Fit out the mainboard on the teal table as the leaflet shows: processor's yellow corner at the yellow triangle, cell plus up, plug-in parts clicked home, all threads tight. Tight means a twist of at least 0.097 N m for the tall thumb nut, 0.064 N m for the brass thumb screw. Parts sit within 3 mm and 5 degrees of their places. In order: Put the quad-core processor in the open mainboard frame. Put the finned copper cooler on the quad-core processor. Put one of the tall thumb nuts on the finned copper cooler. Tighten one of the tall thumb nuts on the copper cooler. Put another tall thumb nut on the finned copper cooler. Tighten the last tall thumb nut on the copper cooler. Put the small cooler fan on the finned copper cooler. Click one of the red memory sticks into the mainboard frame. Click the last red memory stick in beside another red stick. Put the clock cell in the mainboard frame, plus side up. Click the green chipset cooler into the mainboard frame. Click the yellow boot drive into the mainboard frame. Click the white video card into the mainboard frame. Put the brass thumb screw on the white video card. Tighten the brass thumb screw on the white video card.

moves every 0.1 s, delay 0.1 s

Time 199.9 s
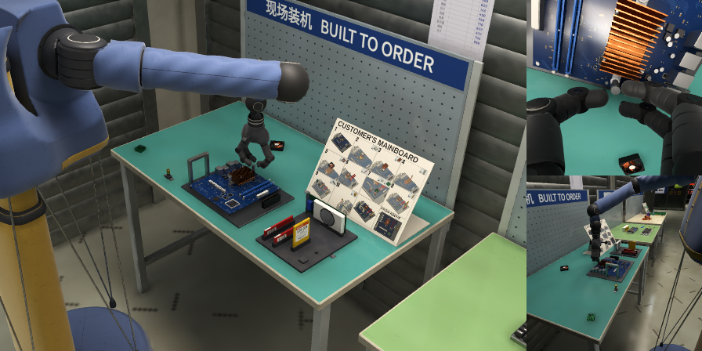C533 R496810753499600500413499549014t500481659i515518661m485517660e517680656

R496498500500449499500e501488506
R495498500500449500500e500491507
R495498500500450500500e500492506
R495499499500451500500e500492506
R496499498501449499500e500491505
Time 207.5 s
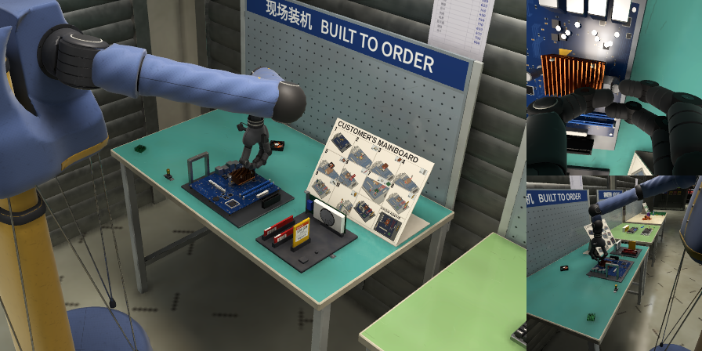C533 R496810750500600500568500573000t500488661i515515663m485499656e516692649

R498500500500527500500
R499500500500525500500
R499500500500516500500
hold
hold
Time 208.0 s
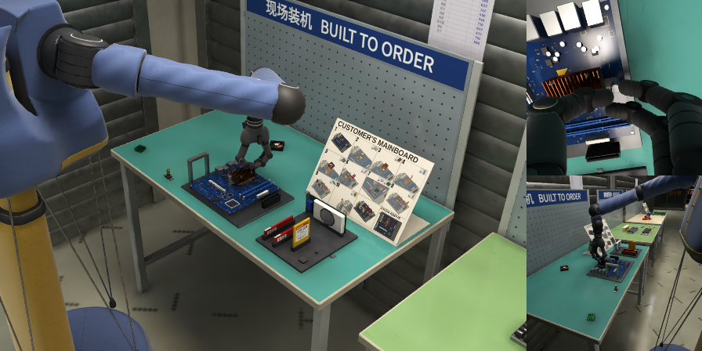C533 R495810749500600500591500542000t500488661i515515663m485499656e515693648

hold
R500500500500507500500
R500500500500513500500
R500500500500510499500
hold
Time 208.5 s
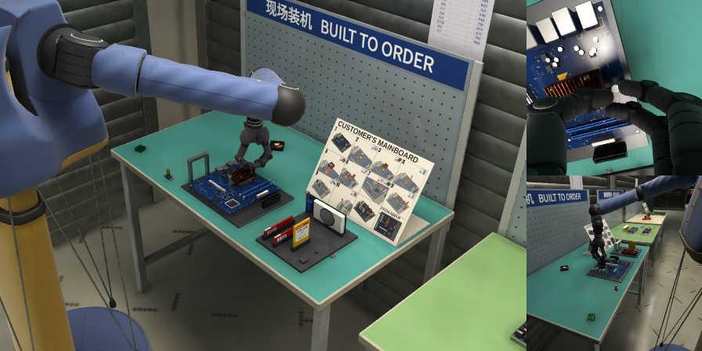C533 R495810749499600500594500533000t500488661i515515663m485499656e515694648

hold
R499499500
hold
hold
hold
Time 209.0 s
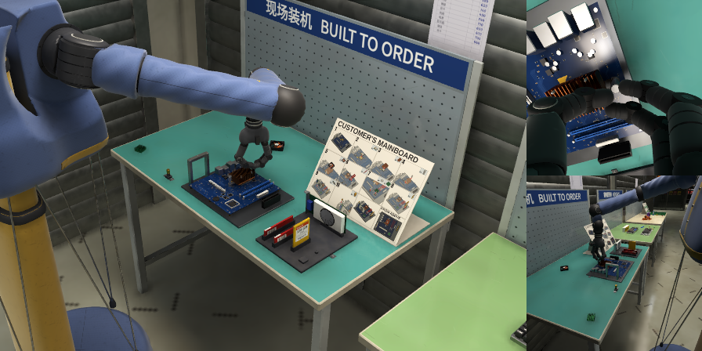C533 R495810749500600500595500530000t500488661i515515663m485499656e515694648

R498498500
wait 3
R499498500500499500500t500520485i500478487
R500499500500494500500t500510494i500487494m500497498
R502500501500488500500t500499500i500499500m500501500
R502500501500478500500t500498500i500502500m500502500e501495503
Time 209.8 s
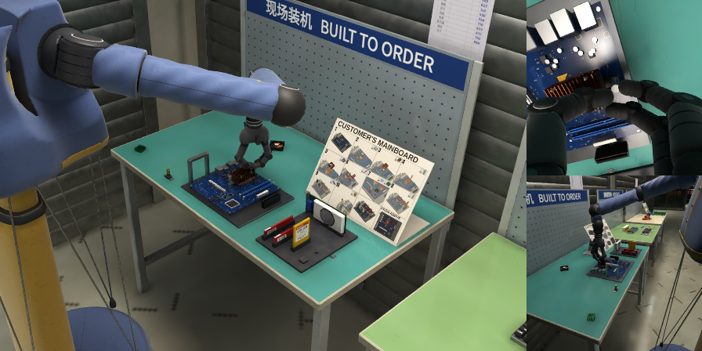C533 R495810749500600500593500536000t500488661i515514663m485499657e515694648

R502500502500467500500t500497500i500504500m500503500e504482506
R501499502500459500500t500496500i500505500m500504500
R501498502500454499500t500493499i500507499m500513501e502488507
R500499501500453499500t500495498i500503498m500514502
R500498502500452499500t500498498i500499498m500512503e501492506
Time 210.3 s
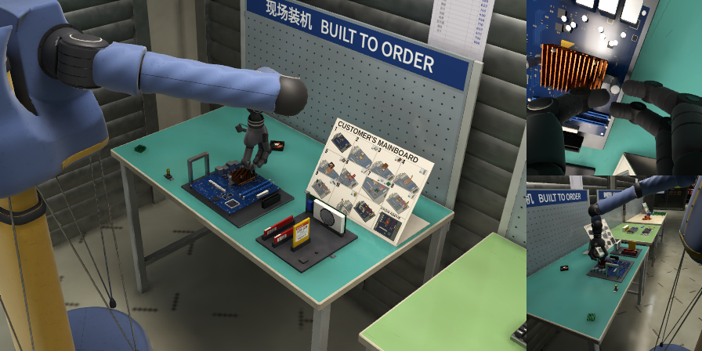C533 R496810750500600500549500587010t500481661i515520662m485508657e516688651

R499498503500457500500
R499498503500464500500i500498499m500503502
R498499501500477500500m500502501
R498498501501490500500i500499499
hold
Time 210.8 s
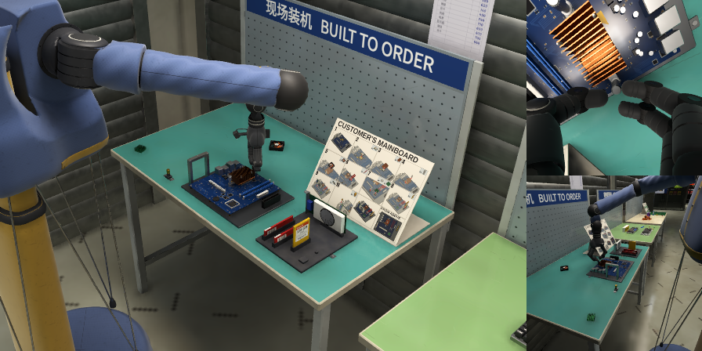C533 R497810751500600500489500599015t500480659i515518661m485517660e517685653

hold
R499499500499501499500t500506500i500495500m500495500
R499500501
R499499501i500495500m500495500e500499504
R499498500500501500500t500504500i500500499m500495500e500499502
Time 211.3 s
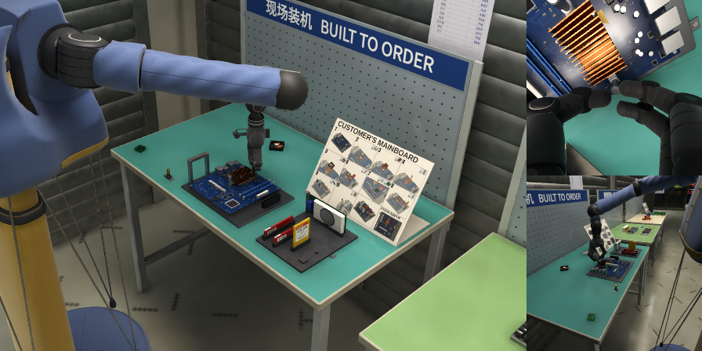C533 R497810752500600500489500599006t500485659i515515660m485513660e517685654

Rt500499500m500495500e500500500
Rt500499499i500500499m500495500
R499499500t500506495i500493497m500496497
Rt500514491i500487494m500492494
Rt500519487i500483491m500488491
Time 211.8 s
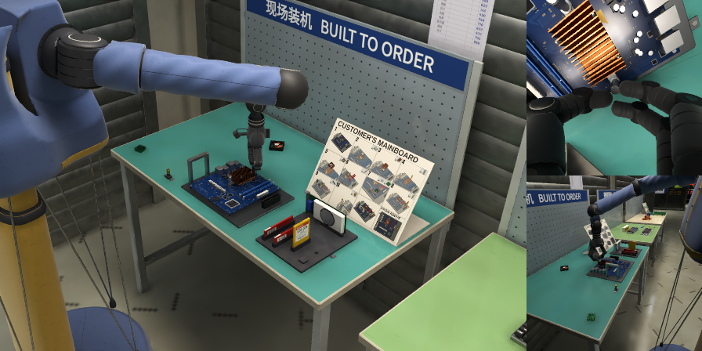C533 R497810752500600500489500599002t500486658i515515660m485507659e517684654

hold
R499499500500503500500t500519487i500480490m500493497
R499499500500507500500
R499499500500508500500t500519487
R499500500500507500500t500520486i500478489m500494496
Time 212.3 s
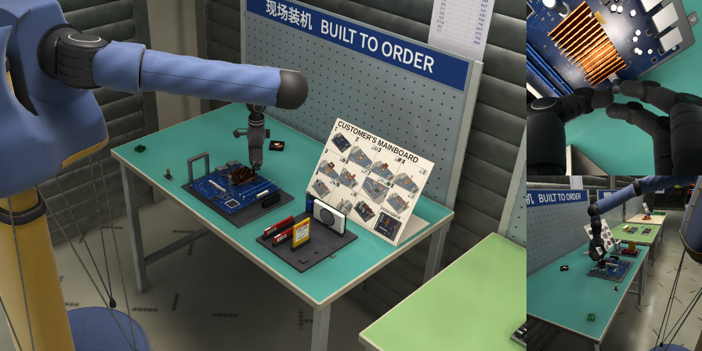C533 R497810751500600500495500600000t500488659i515516661m485500655e517684653

hold
R499500501
hold
hold
R499500501500508499500
R499500500499516499500
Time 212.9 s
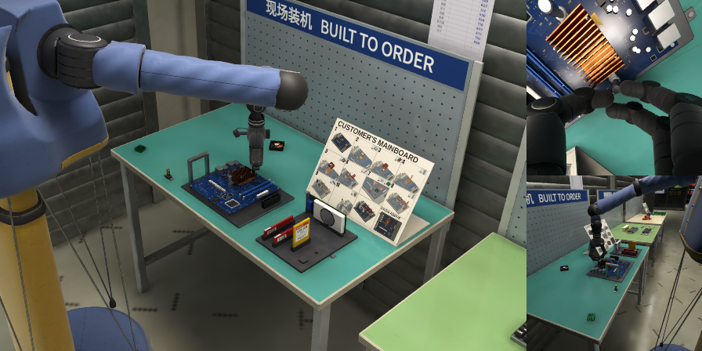C533 R497810751500600500501500600000t500488659i515516661m485500655e517685653

R499500500499519500500
R498500500500517500500
R498500500500511500500
R498500501
hold
